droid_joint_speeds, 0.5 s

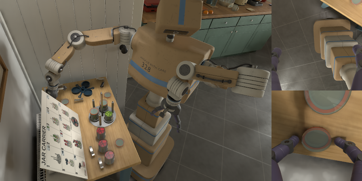R joints 87 46 -124 58 -45 8 38, 486 -509 16, 21 -7 -98, 31 95 0, 64, tips 0 -41 146, 0 40 146. L joints 132 28 -107 129 -69 30 -80, 295 195 273, 0 0 -100, -1 -100 0, 126, tips 0 75 146, 0 -74 147. Torso joints 533. Base. Camera 817 322 955, -61 -37 -70, -60 79 10

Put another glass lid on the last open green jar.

[0.00, 0.00, 0.00, 0.00, 0.00, 0.00, 0.00, 0.58, 0.000, 0.015, 0.000, 0.000, -0.013, 0.000, 0.00, 0.00, 0.00, 0.00, 0.00, 0.00, 0.00, 0.00, 0.000, 0.000, 0.000, 0.000, 0.000, 0.000, 0.000, 0.000, 0.000, 0.000]
